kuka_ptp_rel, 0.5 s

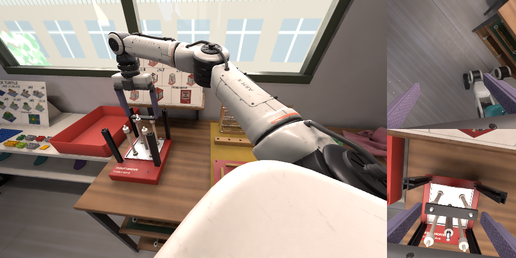R joints 110 28 -107 46 107 -97 74, 608 -307 222, 0 0 -100, -84 -54 0, 119. L joints 155 52 -122 91 127 -112 35, 379 330 394, 0 0 -100, 0 -100 0, 128. Torso joints 307. Base. Head -51 37. Camera 125 -68 510, 50 -62 -60, -78 -63 0

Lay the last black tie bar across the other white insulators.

R: PTP_REL {A1 7.83, A2 4.05, A3 0.97, A4 8.86, A5 1.86, A6 -5.84, A7 5.20}
L: PTP_REL {A1 -0.12, A2 -0.09, A3 -0.02, A4 -0.17, A5 -0.03, A6 0.01, A7 -0.11}
